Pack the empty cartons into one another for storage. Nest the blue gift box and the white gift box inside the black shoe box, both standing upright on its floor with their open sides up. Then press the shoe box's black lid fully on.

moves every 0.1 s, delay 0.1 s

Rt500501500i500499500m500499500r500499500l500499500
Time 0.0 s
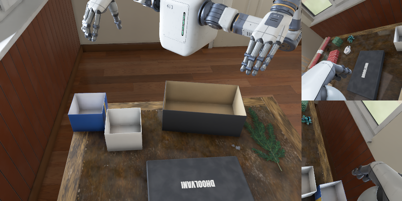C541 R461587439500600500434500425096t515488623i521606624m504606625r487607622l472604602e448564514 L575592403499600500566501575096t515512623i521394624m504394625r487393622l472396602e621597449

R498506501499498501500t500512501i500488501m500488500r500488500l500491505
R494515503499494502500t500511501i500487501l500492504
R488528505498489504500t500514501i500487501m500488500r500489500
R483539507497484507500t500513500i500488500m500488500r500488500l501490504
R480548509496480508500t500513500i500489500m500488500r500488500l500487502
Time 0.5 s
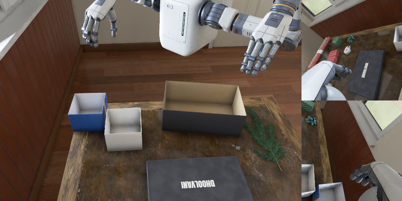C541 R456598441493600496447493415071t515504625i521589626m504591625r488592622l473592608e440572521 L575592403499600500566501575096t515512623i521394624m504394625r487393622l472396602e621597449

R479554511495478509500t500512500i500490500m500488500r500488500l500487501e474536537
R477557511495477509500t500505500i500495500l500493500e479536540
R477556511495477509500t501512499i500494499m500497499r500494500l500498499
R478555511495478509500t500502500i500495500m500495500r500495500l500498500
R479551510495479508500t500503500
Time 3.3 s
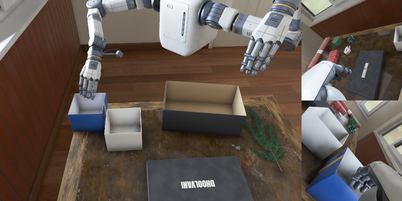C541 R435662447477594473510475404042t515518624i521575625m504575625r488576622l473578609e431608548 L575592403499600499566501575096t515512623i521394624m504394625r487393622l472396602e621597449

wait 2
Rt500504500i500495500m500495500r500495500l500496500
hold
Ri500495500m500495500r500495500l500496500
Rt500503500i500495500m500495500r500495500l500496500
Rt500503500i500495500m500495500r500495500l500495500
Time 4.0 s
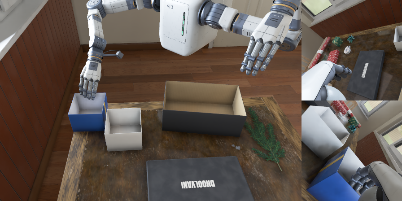C541 R436662447477594473510475404033t516522624i521570625m504570625r488571622l473574609e431608548 L575592403499600500566501575096t515512623i521394624m504394625r487393622l472396602e621597449

Ri500495500m500495500r500495500l500495500
Rt499503500i500495500m500495500r500494500l500495500
Rt499503500i500495500m500495500r500494500l500495500
Rt500503500i500495500m500495500r500494500l500495500
Rt500504500i500495500m500495500r500494500l500494500
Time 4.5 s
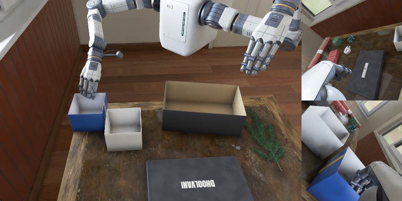C541 R435662447477594473510475404022t515525624i521563625m504563625r488563622l472567609e431608548 L575592403499600500566501575096t515512623i521394624m504394625r487393622l472396602e621597449

Rt500504500i500495500m500495500r500494500l500494500
Rt500504500i500494500m500495500r500494500l500494500
Rt500504500i500494500m500495500r500494499l500494500
Rt500504500i500494500m500495500r500495499l500494500
Rt500504501i500495500m500495500l500495500
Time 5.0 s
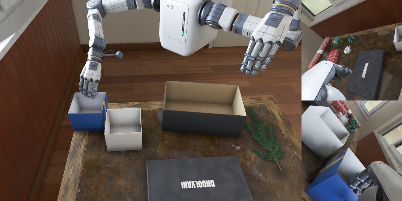C541 R435662447477594473510475404008t515531624i521554626m504555626r487553622l472557610e431608548 L575592403499600500566501575096t515512623i521394624m504394625r487393622l472396602e621597449

Rt500504500r500498500
Rt500505500
Rt500505499i500496499r500495500l501496500
Rt501512496i499492497m500497498
Rt502519493i499489495m500495497r501497499
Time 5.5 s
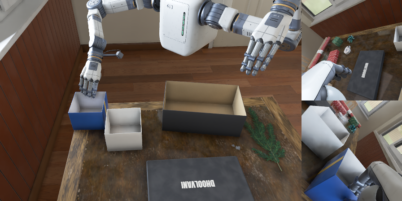C541 R436662447477594473510475404001t515535625i521550626m504551626r487550622l472551610e431608548 L575592403499600500566501575096t515512623i521394624m504394625r487393622l472396602e621597449

R500495500t502521492i499488495r501496498
R500486500t502521492m500496498
R500474500500500500500i498488495
R501464500
R502453500m501496498
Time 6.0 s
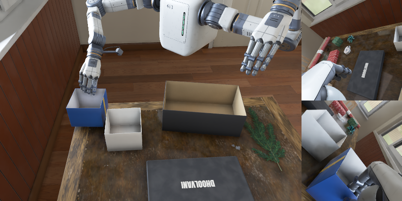C541 R436656447477594473510475404000t516536624i523549625m503549625r487549622l473549610e430605549 L575592403499600500566501575096t515512623i521394624m504394625r487393622l472396602e621597449

R503445499
R505442499
R507443499500499500500e500473497 Le501500500
R518452498500494500500e501476495
R536468497500488500500
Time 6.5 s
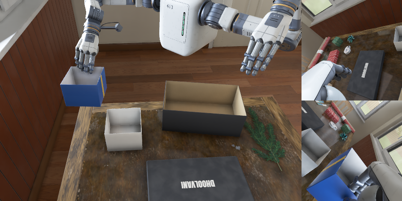C541 R439624447478594473511475404000t516536624i522550625m504549625r487548622l473549610e429590548 L575592403499600499566501575096t515512623i521394624m504394625r487393622l472396602e621597449

R550484496500483500500
R557494495500480500500
R557499495500479500500
R557502495500479499500
R558502495500479499500e505498474
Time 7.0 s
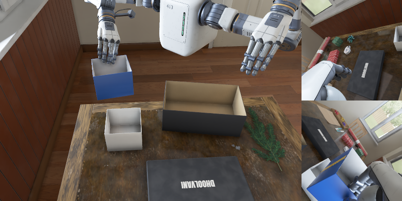C541 R467618445488594467543475413000t516536624i522550625m504549625r487548622l473549610e431588538 L575592403499600500566501575096t515512623i521394624m504394625r487393622l472396602e621597449

R558501495500480499500e507497471
R557501495499480500500e509499469
R558502495499479500500e511501467
R557501494500479499500
R556501494500480499500t501520493i497487495m500497499r501496498
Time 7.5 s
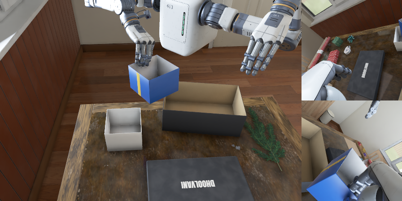C541 R499619442501594465572475436000t516536624i522550625m504549625r487548622l473549610e437587521 L575592403499600499566501575096t515512623i521394624m504394625r487393622l472396602e621597449

R558501495500480499500
R557501495500480499500
R557501494499479500500
R557501494499479500500t502521492i502490496r500498499
R556501495500480499500e539501466
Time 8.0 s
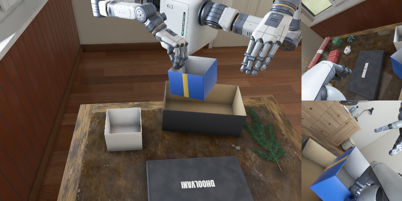C541 R528620439513594468590476464000t514536625i518548625m504548625r488547621l473549610e448590504 L575592403499600499566501575096t515512623i521394624m504394625r487393622l472396602e621597449

R552501495500482499500e539491472
R543500496499485499500e534489479
R531500497499489499500e526492486
R518500498499493500500e516496492
R507500499e508498496
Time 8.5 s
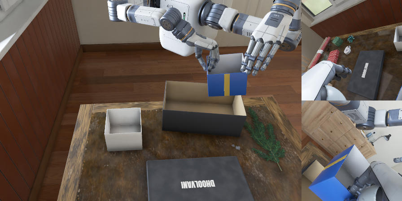C541 R554621437523594474597475495000t514535625i520548625m504549625r487547621l473549610e469587489 L575592403499600499566501575096t515512623i521394624m504394625r487393622l472396602e621596449

Re500500500
R499500500500500499500
hold
hold
R497503499501500506500
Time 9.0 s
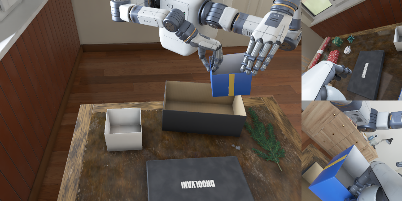C541 R555621437523594474597475496000t514535625i520548625m504549625r487547621l473549610e469588489 L575592403499600499566501575096t515512623i521394624m504394625r487393622l472396602e621596449

R495509498502500511500
R495520498502500512500
R495530498501500510500e508500497
R497538499501499506500e507508496
R500544500e502523497
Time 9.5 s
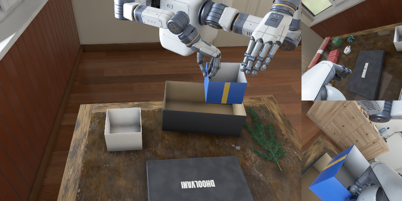C541 R552631436507597477600492496000t514535625i520548625m504549625r487547621l473549610e473586487 L575592403499600500566501575096t515512623i521394624m504394625r487393622l472396602e621597449

R503546500e501538498 Le500499500
R504544500e504545499
R504536500e505539501
R503527500e504525502
R501520500e502515502
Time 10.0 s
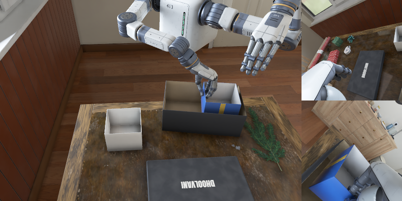C541 R553652436506597477600493496000t514535625i520548625m504549625r487548621l473549610e475603487 L575592403499600499566501575096t515512623i521394624m504394625r487393622l472396602e621596449

R500514500e501511502
R500508501e501508501
Re499502501
Rt503522491i500491496
hold
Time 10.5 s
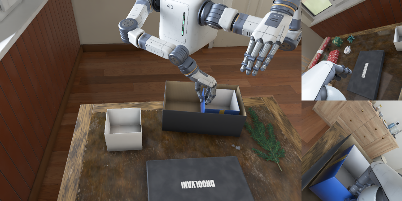C541 R554659436506597477600493496000t514535625i520548625m504549625r487548621l473549610e476609488 L575592403499600500566501575096t515512623i521394624m504394625r487393622l472396602e621596449

Rt502517494i499493497m500499499
R500500499t500506499i499498500m500499500r500499500
R500501499t499499500i499502501m500501500r500501500l500501500
R501501500t499497500i500504501m500503500r500503500l500504500
Rt500496500i499507502m500506500r500504499l500505500
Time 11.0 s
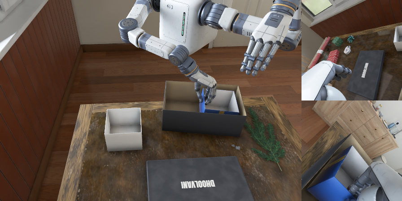C541 R554659436506597477600493496000t515534625i521548625m504549625r487548622l473549610e476609488 L575592403499600500566501575096t515512623i521394624m504394625r487393622l472396602e621596449

Rt500493499i500516501m500512500r500511500l500512500
Ri500511499r501509500l500509500
Rt500499499i500509499r501510501
Rt500504500i500503499l500505500
hold
